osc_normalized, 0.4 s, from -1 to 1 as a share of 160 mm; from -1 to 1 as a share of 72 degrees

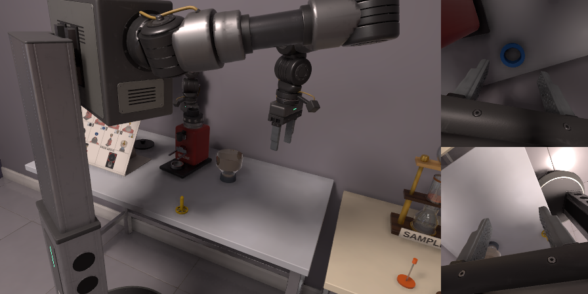R 401 -330 348, 0 0 -100, -98 -17 0, 67. L 579 376 126, -1 0 -100, 13 99 0, 69. Base. Camera -289 -832 703, 61 67 -42, 76 -65 6

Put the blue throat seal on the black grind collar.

[0.000, 0.000, 0.000, 0.000, 0.000, 0.000, -0.22, 0.066, -0.025, -0.224, -0.001, -0.005, 0.016, -0.26, 0.000, 0.000, 0.000]
